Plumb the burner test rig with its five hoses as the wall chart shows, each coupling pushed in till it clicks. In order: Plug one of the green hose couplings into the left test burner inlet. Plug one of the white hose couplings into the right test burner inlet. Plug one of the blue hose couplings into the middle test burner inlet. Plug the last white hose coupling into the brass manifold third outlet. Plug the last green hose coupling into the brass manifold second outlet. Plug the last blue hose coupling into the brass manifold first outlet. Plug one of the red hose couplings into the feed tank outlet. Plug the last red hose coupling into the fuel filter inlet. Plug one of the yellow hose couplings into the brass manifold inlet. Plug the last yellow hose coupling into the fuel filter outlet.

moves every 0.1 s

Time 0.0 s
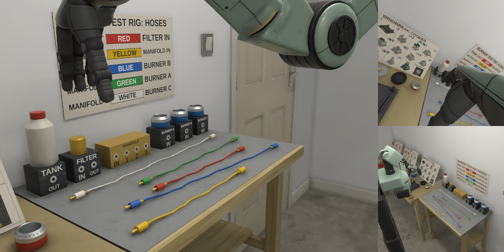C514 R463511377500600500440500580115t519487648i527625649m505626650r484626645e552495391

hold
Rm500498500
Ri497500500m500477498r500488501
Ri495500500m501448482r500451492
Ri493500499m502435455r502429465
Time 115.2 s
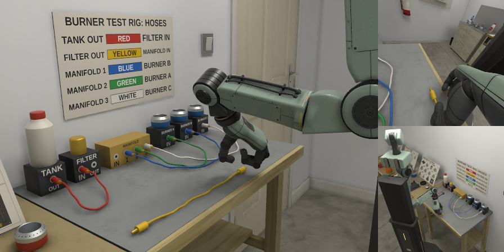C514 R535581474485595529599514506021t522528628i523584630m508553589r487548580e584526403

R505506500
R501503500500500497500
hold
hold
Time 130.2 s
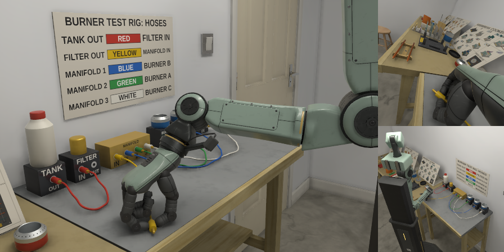C514 R480589408505599485409498459004t522538629i525570631m508553589r487548579e584532408

R500499501500501500500t501513493i502488492m500500497r500501497
R499491504t503522488i504480486m500500496r500500496
R497482507500502500500t503523487i504479486
R494477514501509499500t504524488i505478487m500500496r500500497
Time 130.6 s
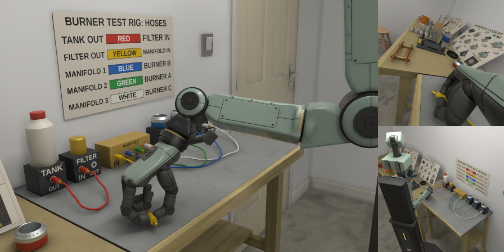C514 R479585410505599484408498461000t522542626i525568629m508553586r487548576e584532408

R492476520501518498500m500500496r500500497
R491481521501524497500i505477485m500500496r500500497
R491488521501526497500m500500496r500501497
R492493519501527497500t505523487m500500496r500501497
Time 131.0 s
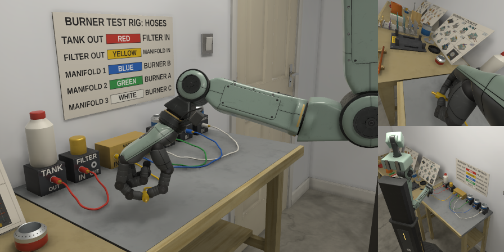C514 R475577419503599484400502493000t521542627i525567631m508553581r487549572e584532408

R492495518501528497500
R492496518500528497500m500500497r500501497
R492497518500528497500
R492498517500528497500m500501498r500501498
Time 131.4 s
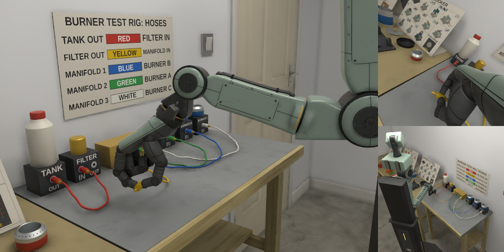C514 R472575427501598482407507535000t521542627i525567631m508553577r487550569e583532409

R492499517500528497500r500502498
R492499517500528497500
R492499517499528497500
R492501517498527497500
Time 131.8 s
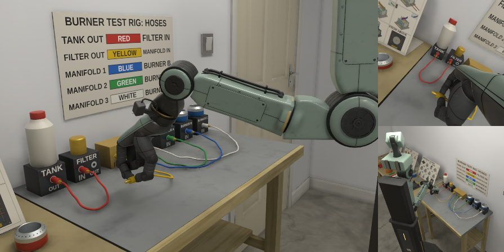C514 R468575435497598481431512571000t521542628i525567631m508554576r487552567e577533411

R492501517498527497500
R492501517499528498500
R491501517499528498500
R491502516497528498500
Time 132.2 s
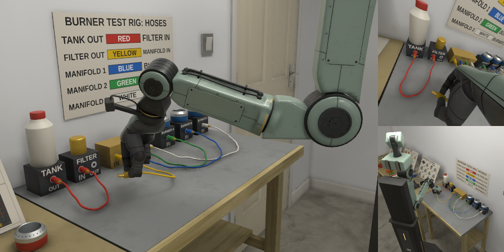C514 R464575443491598480467516593000t522542628i525567631m508554576r487552567e566533413

R492503516497527498500
R492503517498527499500
R491503517498528499500
R490504517497528499500
